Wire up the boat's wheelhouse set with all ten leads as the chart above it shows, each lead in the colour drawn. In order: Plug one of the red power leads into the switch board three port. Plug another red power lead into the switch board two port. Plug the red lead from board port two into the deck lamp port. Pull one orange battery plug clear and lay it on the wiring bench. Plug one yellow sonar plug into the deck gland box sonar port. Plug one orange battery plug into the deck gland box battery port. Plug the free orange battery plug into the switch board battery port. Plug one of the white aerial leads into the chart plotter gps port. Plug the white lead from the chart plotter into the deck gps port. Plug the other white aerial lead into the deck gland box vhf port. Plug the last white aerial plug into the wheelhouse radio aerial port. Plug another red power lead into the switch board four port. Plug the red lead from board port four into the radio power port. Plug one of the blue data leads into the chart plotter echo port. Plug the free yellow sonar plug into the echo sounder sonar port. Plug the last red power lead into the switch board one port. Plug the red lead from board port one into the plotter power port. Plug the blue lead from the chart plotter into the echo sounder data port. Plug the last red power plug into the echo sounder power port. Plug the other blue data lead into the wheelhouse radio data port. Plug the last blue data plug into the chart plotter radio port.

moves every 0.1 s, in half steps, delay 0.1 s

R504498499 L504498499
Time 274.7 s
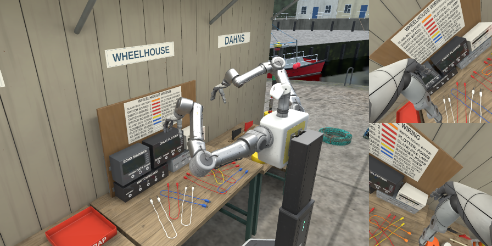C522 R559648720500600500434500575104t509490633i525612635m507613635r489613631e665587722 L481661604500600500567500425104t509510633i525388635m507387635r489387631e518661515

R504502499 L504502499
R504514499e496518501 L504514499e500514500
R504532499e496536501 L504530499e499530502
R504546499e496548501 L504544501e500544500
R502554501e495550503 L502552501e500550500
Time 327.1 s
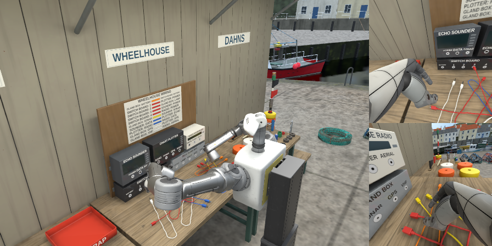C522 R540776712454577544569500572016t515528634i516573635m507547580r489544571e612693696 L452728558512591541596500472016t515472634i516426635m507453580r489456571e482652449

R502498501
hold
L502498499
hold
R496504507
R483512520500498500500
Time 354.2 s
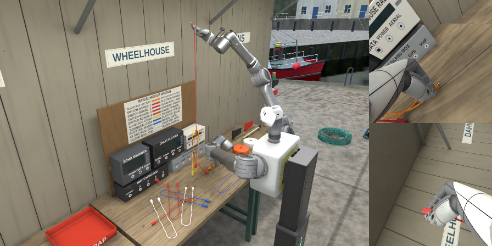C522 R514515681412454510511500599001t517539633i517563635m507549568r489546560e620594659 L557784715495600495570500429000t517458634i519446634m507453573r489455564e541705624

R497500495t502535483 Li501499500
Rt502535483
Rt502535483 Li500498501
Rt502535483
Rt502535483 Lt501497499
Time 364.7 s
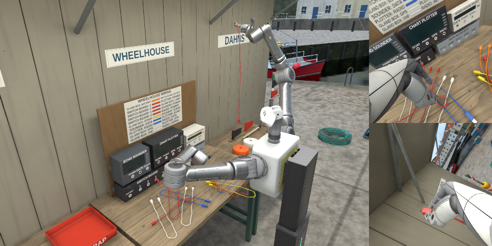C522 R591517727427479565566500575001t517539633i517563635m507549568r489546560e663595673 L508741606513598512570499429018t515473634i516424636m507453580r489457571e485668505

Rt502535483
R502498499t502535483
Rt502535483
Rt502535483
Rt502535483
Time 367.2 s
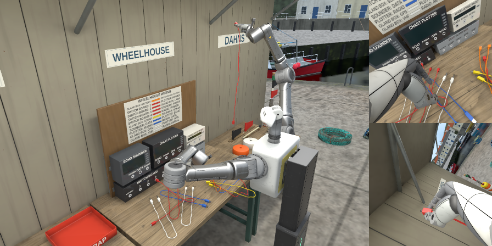C522 R591517727427479565566500575001t517539633i517563635m507549568r489546560e663595673 L508741606513598512570500429018t515473634i516424636m507453580r489457571e485669505

Rt502535483
Rt502535483
Rt502535483
Rt502535483
Rt502535483
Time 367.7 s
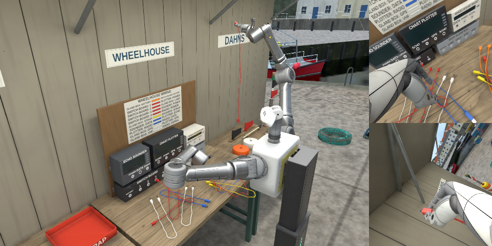C522 R591517727427479565566500575001t517539633i517563635m507549568r489546560e663595673 L508741606513598512570500429018t515473634i516424636m507453580r489457571e485669505

Rt502535483
Rt502535483
Rt502535483
Rt502535483
Rt502535483
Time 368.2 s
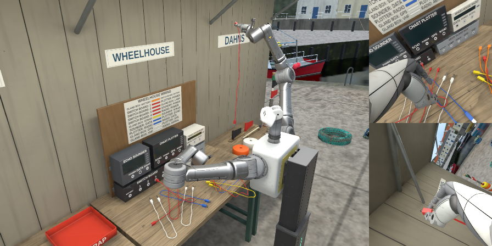C522 R591517727427479565566500575001t517539633i517563635m507549568r489546560e663595673 L508741606513598512570500429018t515473634i516424636m507453580r489457571e485669505

Rt502535483
Rt502535483
Rt502535483
Rt502535483
Rt502535483
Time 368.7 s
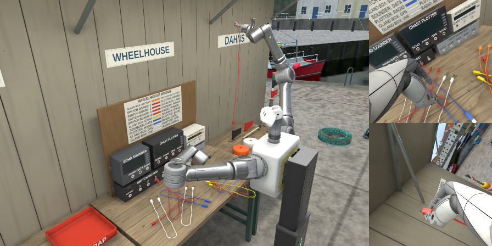C522 R591517727427479565566500575001t517539633i517563635m507549568r489546560e663595673 L508741606513598512570500429018t515473634i516424636m507453580r489457571e485669505

Rt502535483
Rt502535483
Rt502535483
Rt502535483
Rt502535483
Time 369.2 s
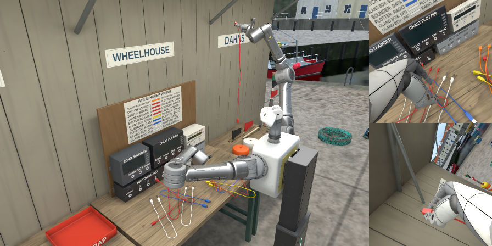C522 R591517727427479565566500575001t517539633i517563635m507549568r489546560e663595673 L508741606513598512570500429018t515473634i516424636m507453580r489457571e485669505

Rt502535483
Rt502535483
Rt502535483
Rt502535483
Rt502535483
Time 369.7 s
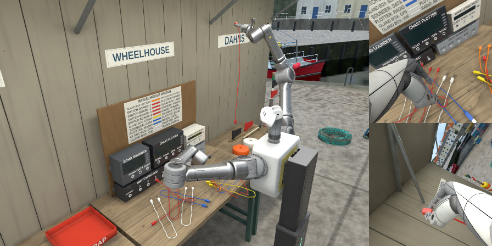C522 R591517727427479565566500575001t517539633i517563635m507549568r489546560e663595673 L508741606513598512570500429018t515473634i516424636m507453580r489457571e485669505

Rt502535483
Rt502535483
Rt502535483
Rt502535483
Rt502535483
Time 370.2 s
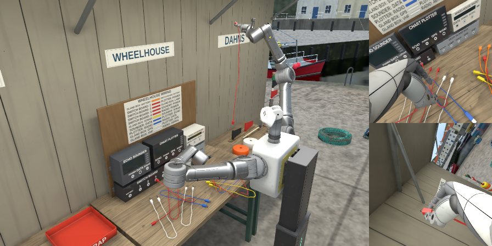C522 R591517727427479565566500575001t517539633i517563635m507549568r489546560e663595673 L508741606513598512570500429018t515473634i516424636m507453580r489457571e485669505

Rt502535483
Rt502535483
Rt502535483
Rt502535483
Rt502535483
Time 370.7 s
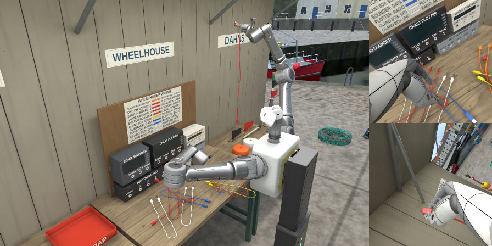C522 R591517727427479565566500575001t517539633i517563635m507549568r489546560e663595673 L508741606513598512570500429018t515473634i516424636m507453580r489457571e485669505

Rt502535483
Rt502535483
Rt502534483
Rt502534483
Rt502535483
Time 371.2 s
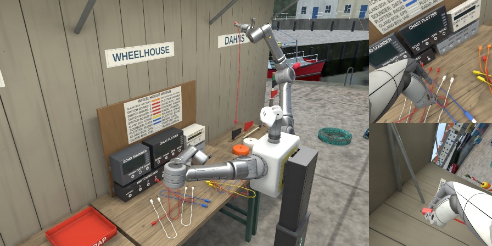C522 R591517727427479565566500575001t517539633i517563635m507549568r489546560e663595673 L508741606513598512570500429018t515473634i516424636m507453580r489457571e485669505

Rt502535483
Rt502535483
Rt502534483
Rt502534483
R502506501t502535483 L494496492502496499500
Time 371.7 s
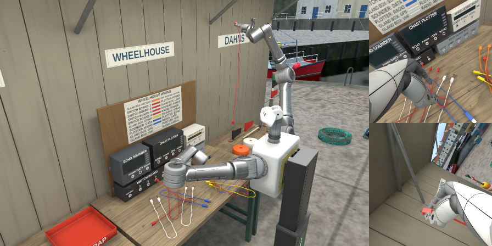C522 R591517727427479565566500575001t517539633i517563635m507549568r489546560e663595673 L508741606513598512570500429018t515473634i516424636m507453580r489457571e485669505

R500526506t502535483 L474488475506486495500
R496548511t502535483 L451478454511474493500
R495564517t502534483 L434470436514464490500
R492574520t502534483 L424464427518460489500
R491580522t502534483 L419464423520458489500
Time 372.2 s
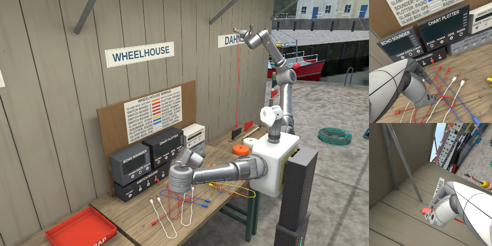C522 R589530731427479565566500575001t517539633i517563635m507549568r489546560e669601680 L494735594515595525585500448018t515473634i516424636m507453580r489457571e496662485

R490580524t502535483e527530527 L424468428517460491500
R490580526t502535483 L437472441515466492500
R489580524t502535483 L455478457512476495500
R490582524499500498500t502534483 L478488476506486500500
R490582524t502534483 L496496493502496501500
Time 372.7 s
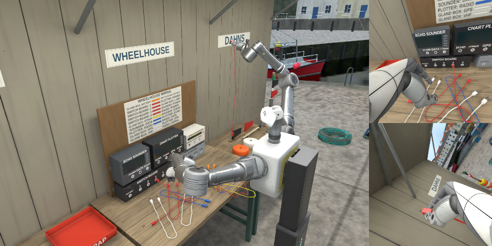C522 R585552737427479565566500575001t517539633i517563635m507549568r489546560e676609687 L479728582512590541596500472018t515473634i516424636m507453580r489457571e509655472

R490580524t502534483
R490580524t502535483
R491578522t502535483
R492574520t502534483e509520513
R493562517t502534483
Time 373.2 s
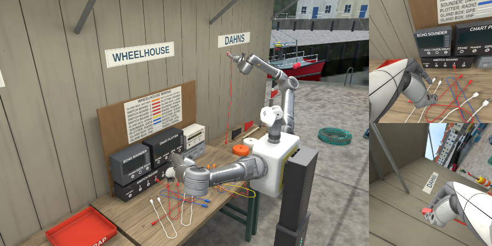C522 R582571743427479565566500575001t517539633i517563635m507549568r489546560e679616692 L479728582512590541596500472018t515473634i516424636m507453580r489457571e509655472

R495546511t502534483
R498522506t502535483
Rt502535483
Rt502534483
R505498497t502534483
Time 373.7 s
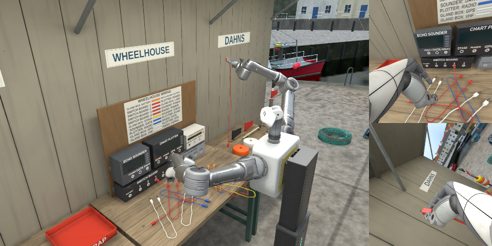C522 R580579746427479565566500575001t517539633i517563635m507549568r489546560e680618694 L479728582512590541596500472018t515473634i516424636m507453580r489457571e509655472

Rt502534483
Rt502534483
Rt502534483 B501506500
Rt502534483 B502516500
Rt502534483 B502528500
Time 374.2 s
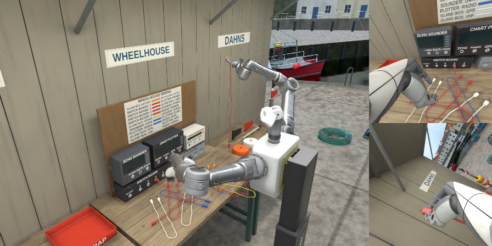C522 R580580745427480565566500575001t517539633i517563635m507549568r489546560e678619692 L478728581512591540596500472018t515473634i516424636m507453580r489457571e507655470

Rt502534483 B503539500
Rt502534483 B504549500
Rt502534483 L496502493 B506556500
Rt502534483 B506560500
Rt502534483 B506563499
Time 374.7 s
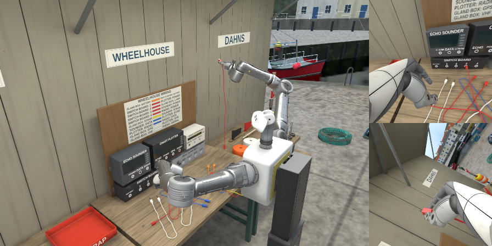C522 R559579725427480565566500575001t517539633i517563635m507548568r489546560e659618674 L458729562512590541596500472018t515473634i516424636m507453580r489457571e488655452

Rt502534483 B506564499
Rt502534483 B506563500
Rt502534483 B505560500
Rt502534483 B505554500
Rt502534483 B504546500
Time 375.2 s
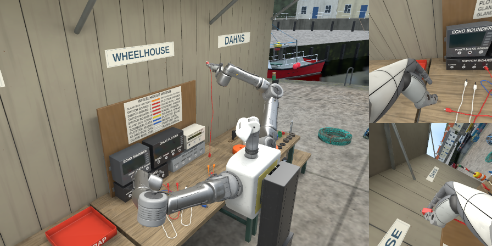C522 R536579702427480565566499575001t517539633i517563635m507549568r489546560e636619651 L435729539512590541596500472018t515473634i516424636m507453580r489457571e465655430

Rt502534483 B504536500
Rt502534483 B503525500
Rt502534483 B501514500
Rt502534483
Rt502534483
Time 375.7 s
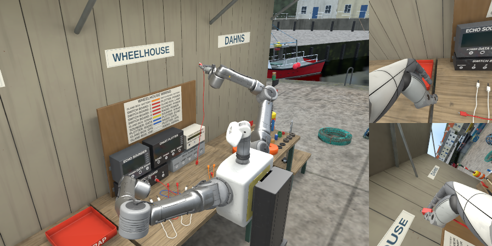C522 R527579695427480565567500575001t517539633i517563635m507548568r489546560e628619644 L426729532512590541596500472018t515473634i516424636m507453580r489457571e456655422

Rt502534483
Rt502534483
Rt503534483
Rt503534483
Rt503534483
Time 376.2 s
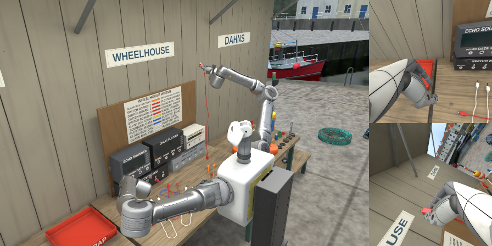C522 R528579695427480565566500575001t517539633i517563635m507548568r489546560e627619643 L427729532512590541596500472018t515473634i516424636m507453580r489457571e456655422

Rt503534483
Rt503534483
Rt503534483
Rt503534483i508462477
R501508498t503534483
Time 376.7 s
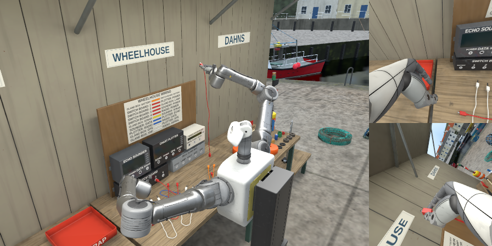C522 R528579695427480565566500575001t517539633i517563635m507548568r489546560e628619643 L427728532512591541596500472018t515473634i516424636m507453580r489457571e456655422

R501534496t503534483
R501562496t503535483
R499590498t503535483
R495604494t503535483
R494610486497500497500t503534483e498516512
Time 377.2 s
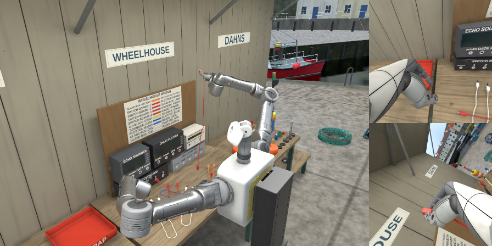C522 R527597694427479565566500575001t517539633i517563635m507549568r489546560e629624646 L427728532512591541596500472018t515473634i516424636m507453580r489457571e456655422

R489606467494500494500t503534483e489504507
R483598440489500488500t503535483e476490503
R478594420483500480500t503535483e460480500
R475594411482500478500t503535483e447472496
R471594412481500480500t503534483
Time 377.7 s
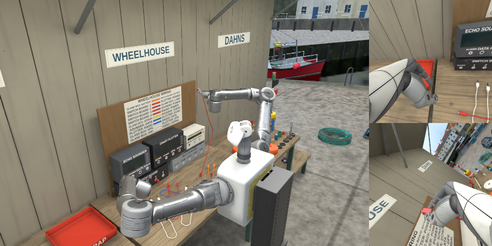C522 R523622681425493566566500575001t517539633i517563635m507549568r489546560e626623647 L427728532512591541596500472018t515473634i516424636m507453580r489457571e456655422

R468596415479500479500t503534483
R464596420480500477500t503534483
R461598421482500478500t503535483e392456475
R459600423481500480500t503535483e384436450
R458602426481500480500t503535483e377434431
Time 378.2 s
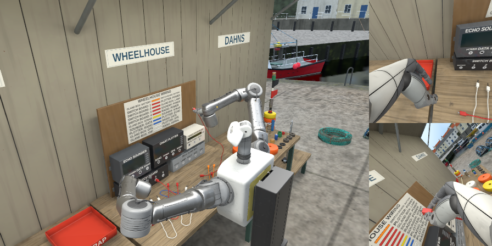C522 R512652658427519565566500575001t517539633i517563634m507548568r489546560e598610642 L427729532512591541596500472018t515473634i516424636m507453580r489457571e456655422

R456602432483500480500t503534483e373458438
R456604438482500482500t503534483e371480444
R454608444482500482500t503535483e371506456
R451608447482500482500t503535483e377530473
R448608451482500482500t503535483e383550485
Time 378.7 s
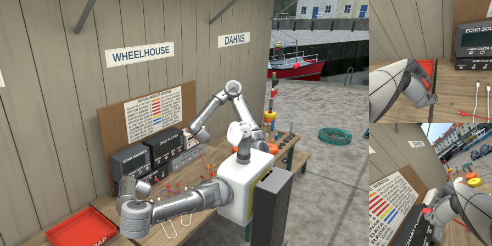C522 R499682641432540561567500574001t517539633i517563634m507548568r489546560e563607628 L427729532512591541596500472018t515473634i516424636m507453580r489457571e456655422

R446608452482498482500t503534483e390560489
R444608451482498482500t503534483e397568489
R440608457482498482500t503535483e404574487
R438606462482498482500t503535483
R437606466484498483500t503535483
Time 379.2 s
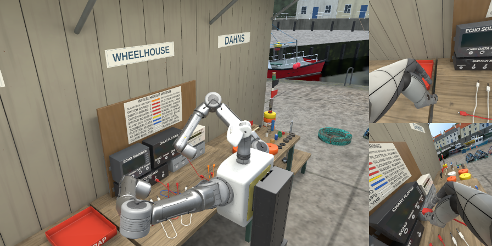C522 R483711629440559554567500574001t517539633i517563634m507548568r489546560e536625624 L427729531512591541596500472018t515473634i516424636m507453580r489457571e456655422

R434608471484498483500t503534483
R429608478484498483500t503534483
R427606484484498485500t503535483
R427606492487498488500t503535483
R427606501490498493500t503535483
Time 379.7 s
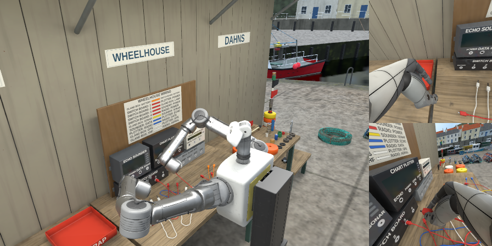C522 R464741623450574546567499574001t517539633i517563634m507549568r489546560e519650620 L427729532512591541596500472018t515473634i516424636m507453580r489457571e456655422

R428608509493498496500t503534483
R431608519t503535483e468616482
R435604528498496499500t503535483
R440594538t503535483
R447572542t503534483
